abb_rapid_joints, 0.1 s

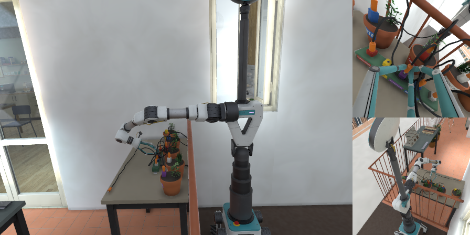R joints 124 78 96 62 21 106 42, -98 -611 88, -10 87 -48, 99 14 5, 6, tips 0 -20 197, 3 2 199, -4 2 199. Torso joints 336. Base. Camera 1339 -369 746, -96 -6 -27, -4 100 -6
MoveAbsJ [123.8,77.8,95.6,61.7,21.2,106.1,42.3], vmax, fine, tool0;
g_MoveTo 5.9;
Set_thumb [0.0,-20.5,197.3];
Set_index [2.6,1.9,199.4];
Set_middle [-4.0,1.6,199.5];
Set_torso [335.8];
Set_base [0.0,0.0,0.0];

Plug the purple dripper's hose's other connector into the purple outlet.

MoveAbsJ [124.0,78.4,96.8,61.6,20.8,105.2,43.3], vmax, fine, tool0;
g_MoveTo 45.9;
Set_thumb [0.0,7.3,187.1];
Set_index [-35.1,-20.7,174.5];
Set_middle [34.7,-19.9,174.6];
Set_base [-0.2,0.0,0.0];
